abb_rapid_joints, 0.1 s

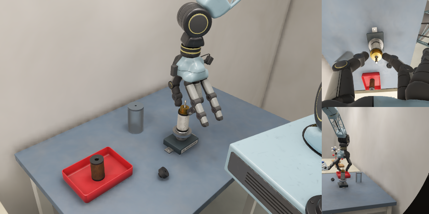R joints 41 39 73 135 -55 47 -115, 473 149 961, 0 0 -100, -99 -13 0, 36, tips 0 -31 176, 30 124 157, 0 29 178, -30 125 157. Torso joints 515. Camera -181 629 1453, 73 -44 -53, -48 -87 5
MoveAbsJ [40.5,39.0,73.0,135.2,-55.0,47.1,-114.8], vmax, fine, tool0;
g_MoveTo 36.5;
Set_thumb [0.0,-30.7,176.2];
Set_index [30.3,124.3,157.0];
Set_middle [0.0,29.0,178.5];
Set_ring [-30.3,125.0,156.8];
Set_torso [514.6];

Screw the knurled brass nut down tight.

MoveAbsJ [40.5,38.9,72.9,135.3,-54.9,46.9,-114.5], vmax, fine, tool0;
g_MoveTo 35.0;
Set_thumb [0.0,-29.3,176.2];
Set_index [30.3,124.0,157.7];
Set_middle [0.0,27.5,178.5];
Set_ring [-30.3,124.2,156.6];
